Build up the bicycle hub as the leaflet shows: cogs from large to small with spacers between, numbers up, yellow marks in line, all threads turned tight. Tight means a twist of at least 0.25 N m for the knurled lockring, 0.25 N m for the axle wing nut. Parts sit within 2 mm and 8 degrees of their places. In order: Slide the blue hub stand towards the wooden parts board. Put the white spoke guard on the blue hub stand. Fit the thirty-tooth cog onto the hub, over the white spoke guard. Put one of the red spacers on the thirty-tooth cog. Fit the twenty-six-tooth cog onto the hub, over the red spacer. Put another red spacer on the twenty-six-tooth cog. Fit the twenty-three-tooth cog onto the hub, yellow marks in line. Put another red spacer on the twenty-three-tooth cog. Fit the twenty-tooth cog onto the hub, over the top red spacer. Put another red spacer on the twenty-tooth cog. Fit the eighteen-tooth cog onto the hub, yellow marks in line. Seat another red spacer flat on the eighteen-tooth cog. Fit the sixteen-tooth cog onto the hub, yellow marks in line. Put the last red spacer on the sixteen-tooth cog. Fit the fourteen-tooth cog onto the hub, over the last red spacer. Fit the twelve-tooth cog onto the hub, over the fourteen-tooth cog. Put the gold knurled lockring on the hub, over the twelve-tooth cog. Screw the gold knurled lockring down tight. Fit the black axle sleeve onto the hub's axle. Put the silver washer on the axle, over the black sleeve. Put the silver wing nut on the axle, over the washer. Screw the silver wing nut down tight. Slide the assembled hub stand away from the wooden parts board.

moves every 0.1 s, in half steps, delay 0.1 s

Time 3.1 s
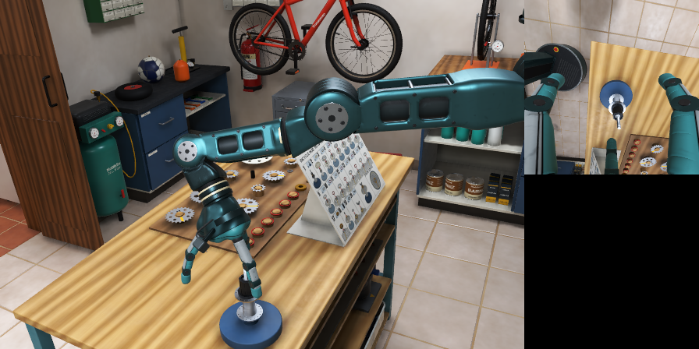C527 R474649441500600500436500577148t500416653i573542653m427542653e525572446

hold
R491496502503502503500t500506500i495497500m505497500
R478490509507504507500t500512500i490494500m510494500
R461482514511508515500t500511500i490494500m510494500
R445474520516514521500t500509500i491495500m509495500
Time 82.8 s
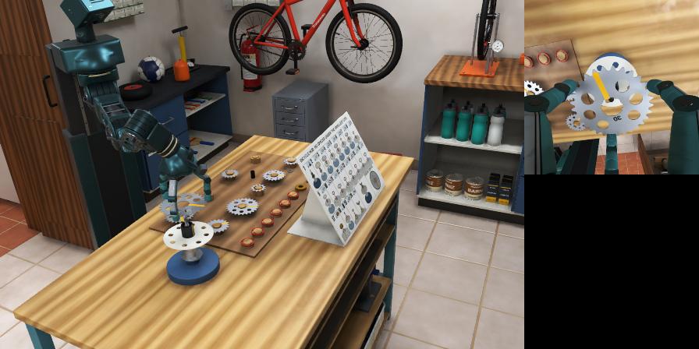C527 R437660530500600500407500463117t500434653i558533653m442534653e393627578

Ri495499500
Ri496499500
Ri496500500
Ri496500500
Ri496500500
R500504500i496500501
R501524502i496500501
R501544502i496500501
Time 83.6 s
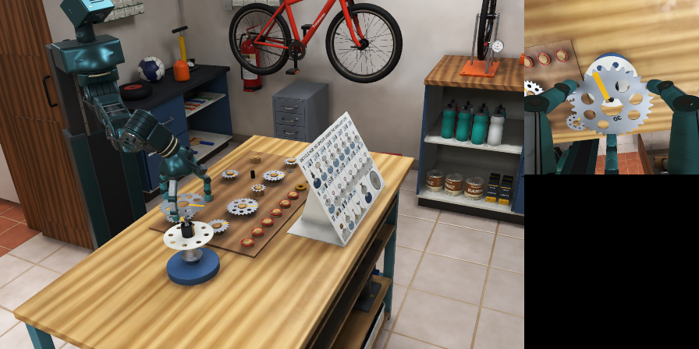C527 R437660530500600500407500463117t500434653i558533653m442534653e393627578

R501550502i495499500
R500546500i496499500
R500540500499500498500i496500500
R498532501i496500500
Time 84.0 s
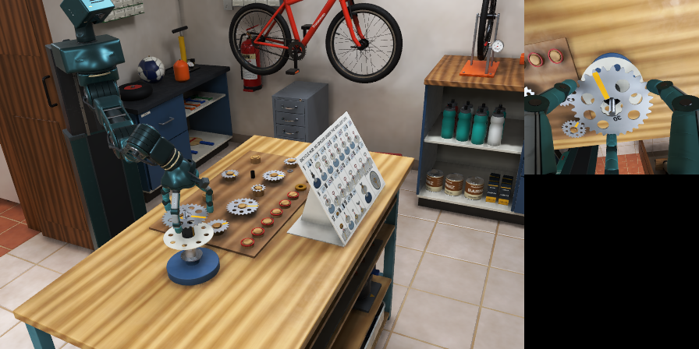C527 R437670530500600500407500463117t500434653i558533653m442534653e393634579

R498520501i496500500
R500508500i496500501
Ri496500501
Ri496500501
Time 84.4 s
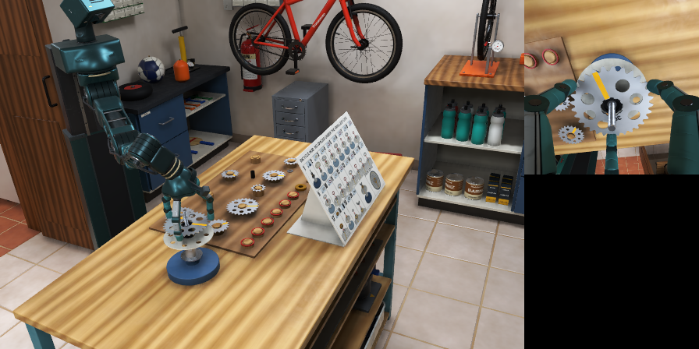C527 R437675530501600500407501463117t500434653i558533653m442534653e392638580

Ri495499500
Ri496500500
Ri496500500
Ri496500500
Ri496500500
Ri496500501
Ri496500501
Ri496500501
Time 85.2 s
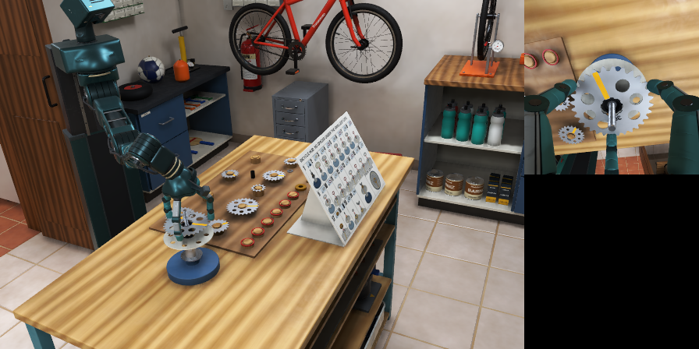C527 R437675530501600500407501463117t500434653i558533653m442534653e392638580

Ri495499500
R500500500i495500500
R500502500i496500500
R500502500i496500500
R500502500501500502500i496500500
R500502500i496500501
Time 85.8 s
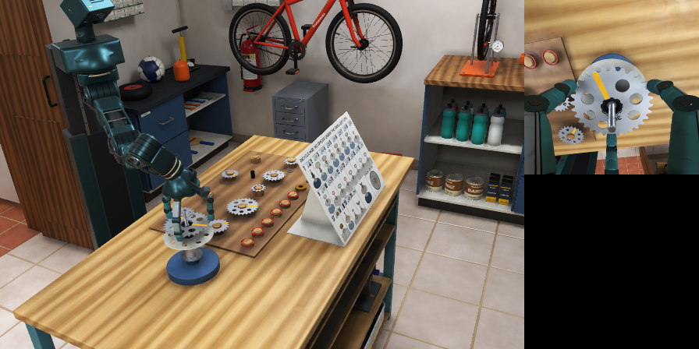C527 R437676530501600500407501463117t500434653i558533653m442534653e392638580

Ri496500501
R500502500i496500501
Ri495499500
Ri495500500
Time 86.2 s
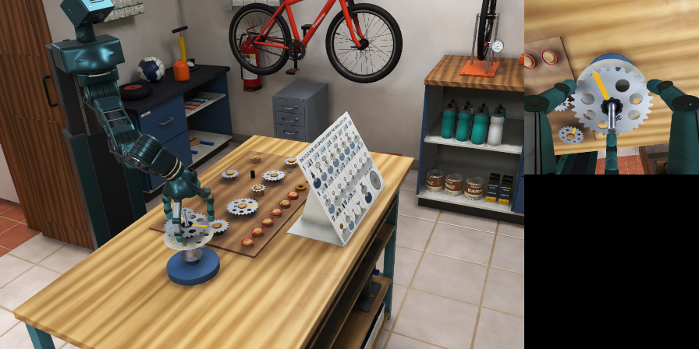C527 R437676530500600500407500463117t500434653i558533653m442534653e392638580

Ri496500500
Ri496500500
Ri496500501
R498506501i496500501
R498514501i496500501
R500518500i495499500
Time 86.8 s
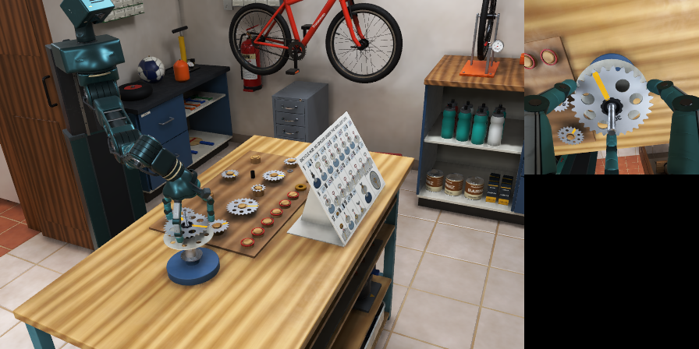C527 R437677530500600500407500463117t500434653i558533653m442534653e392638580

R500520500499500498500i495499500m504498500
R499518503i496500500
R498512501i496500500
R500504500i496500501
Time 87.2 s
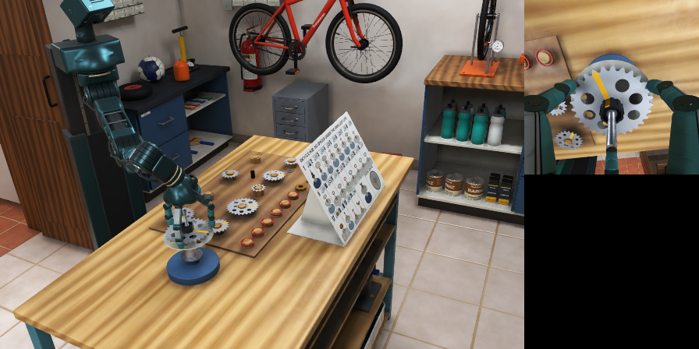C527 R437681530501600500407501462117t500433653i558533653m442534653e392642581

Ri496499501
Ri496499501
Ri495499500
R500500500i497500500m503499500
Rt500501500i499500500m501500500
Rt500499500i501500500m499500500
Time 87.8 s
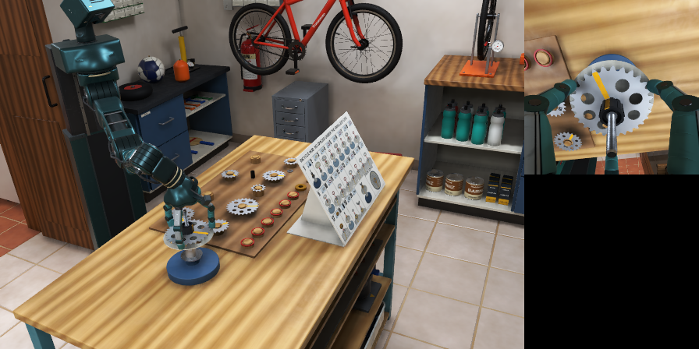C527 R437682530501600500407501463117t500433653i558533653m442534653e392642581

Rt500498500i502501500m499501500
R498498501500498500500t500497500i502501500m498501500
Rt500494500i505503500m496503500
hold
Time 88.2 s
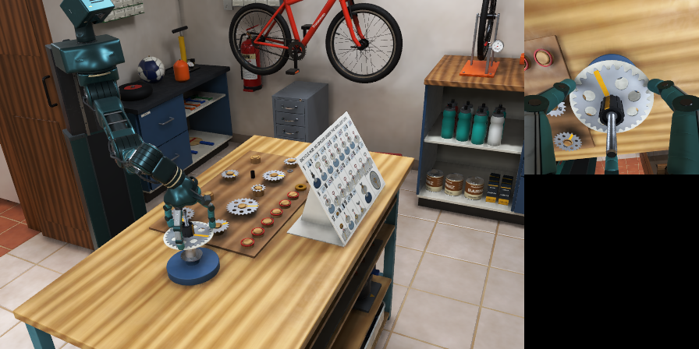C527 R437682530501600500407501462121t500432653i559534653m440534653e392642581

hold
Rt500498499
hold
hold
R500480500t500505500i499499500m502499500
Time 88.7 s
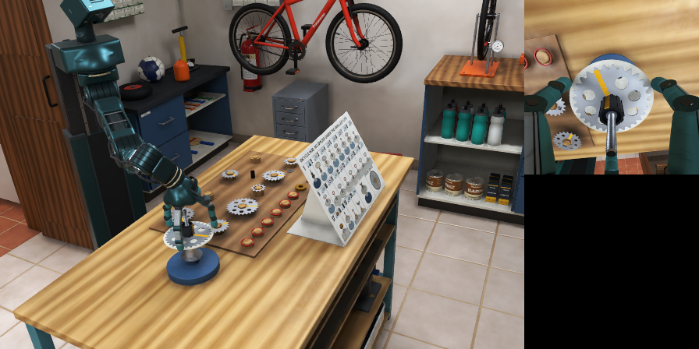C527 R437682530501600500408501462130t500426652i563536653m437536653e392642581

R500458500501500502500t500511500i494496499m507496499
R502436499t500513500i491495499m510494499
R502424504i491495500m510494500
R509416504500504500500t500505500i490494500m511494500
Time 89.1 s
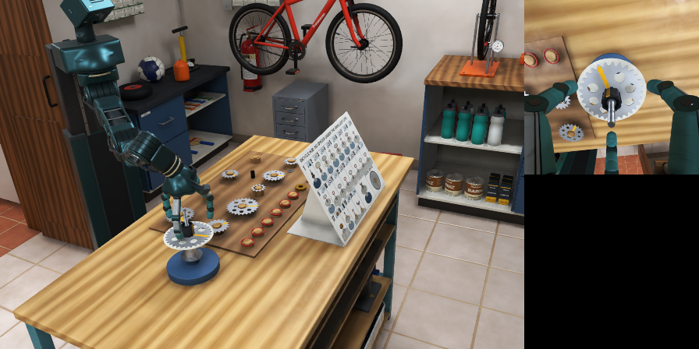C527 R437671530500600500408500462111t500437652i556532652m445532652e392636579

R520424508500508500500t500503500i489494500m511493500
R542452517500520500500t500504500i490494500m511494500
R565482526500530500500t500507500i490494500m511494500
R574496532500534500500t500508500i490494500m510494500
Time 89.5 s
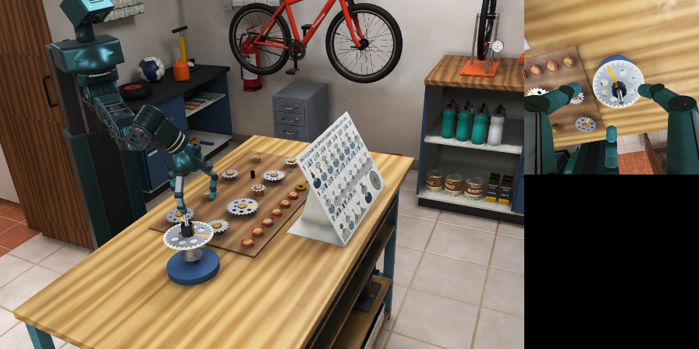C527 R444658533500600500404500472089t500442652i545526653m457525652e396627580

R573500533500534500500t500508500i490494500m510494500
R566500534500534500500t500509500i490494500m510494500
R563500535500536500500t500512500i491495500m504498500
R559508537497536499500t500512500i495497500m504498500
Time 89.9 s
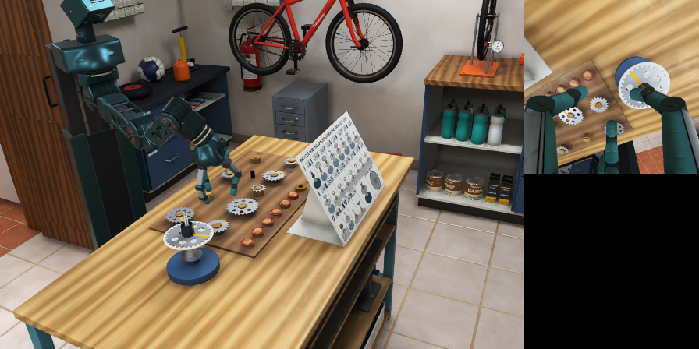C527 R459658540500600501400500498064t500453652i533519653m469518652e405629586

R556520539497534499500t500512500i496498500m502499500
R547548535500528500500t500503500i494497499m506496499
R535576529500524500500t500509497i485491495m515491495
R525594523500518500500t500501500i499500500m501500500
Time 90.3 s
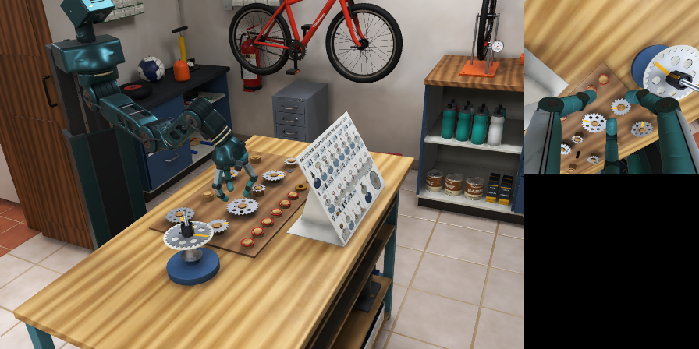C527 R470666548500600500402500521048t500465652i526515652m473515652e412636593

R518600518500514500500t500508498i495497498m505497498
R514600515500512500500t500499501i508505502m492504502
R512598514499510498500t500499501m495503502
R510582511499508498500
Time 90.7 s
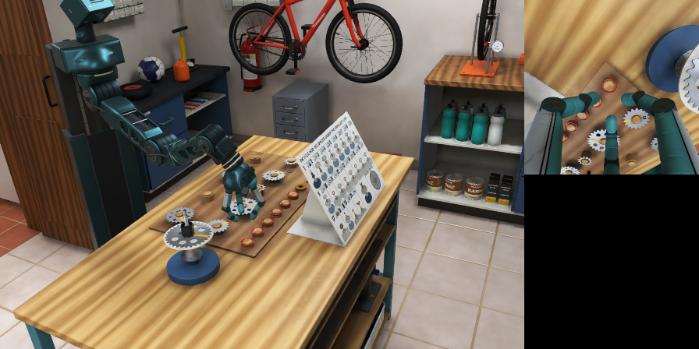C527 R474687552500600500405500532040t500470651i524514651m476514651e412650599

R505562506
R501534502
hold
hold
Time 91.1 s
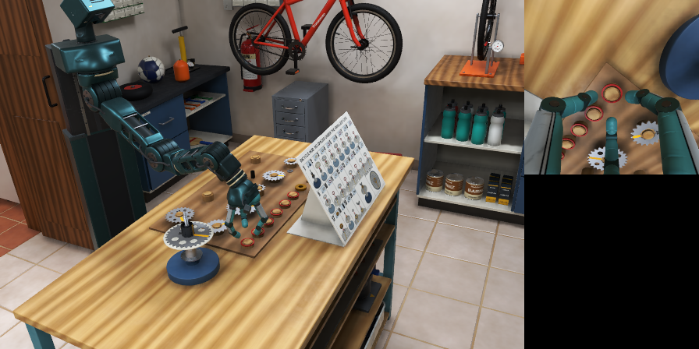C527 R475698553500600500406500535048t500467652i528516652m473516653e411656602

hold
R500500500
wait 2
R500514500500502500500
R500528500
R500536500501504502500
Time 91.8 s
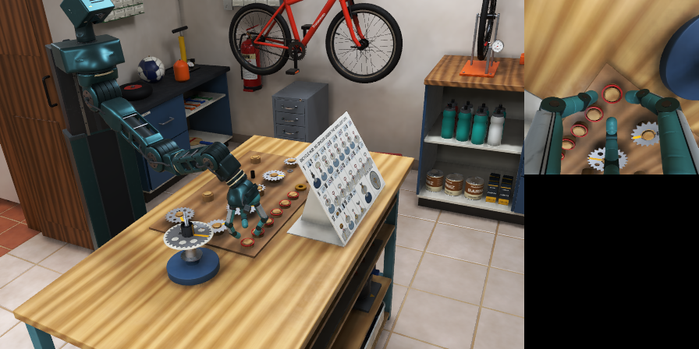C527 R475699553501600500406500535048t500467652i528516652m473516653e411657602

R500536500
R500530500
R500522500
R500512500
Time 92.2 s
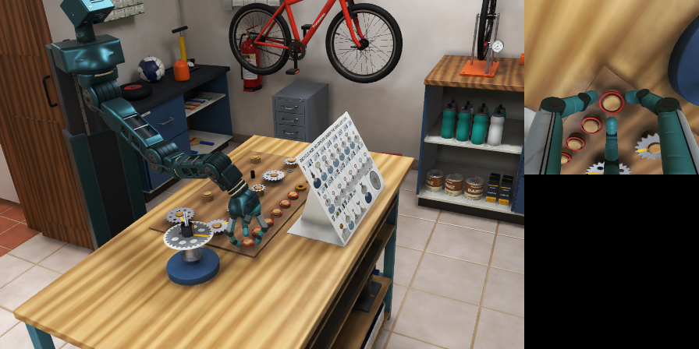C527 R475707553499600501407499537048t500467652i528516652m473516653e411658603

hold
hold
hold
Rt500506500i496498500m505497500
R500498500500498500500t500511500i491495500
